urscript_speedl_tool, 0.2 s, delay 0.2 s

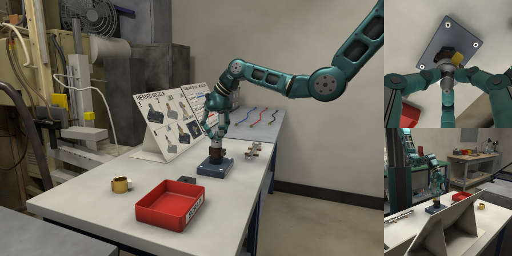R 91 237 858, 0 100 -1, 94 0 -34, 22, tips 0 -20 152, 16 9 152, -16 9 152. Base. Camera 369, 0 24 97, 100 0 0

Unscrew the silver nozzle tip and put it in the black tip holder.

speedl(in_tool([-0.003, 0.001, -0.001, 0.00, 0.00, 0.00]), a=5)
rq_move(219)
set_thumb([0.000, 0.000, 0.000])
set_index([0.000, 0.000, 0.000])
set_middle([0.000, 0.000, 0.000])
set_base([0.000, 0.000, 0.00])
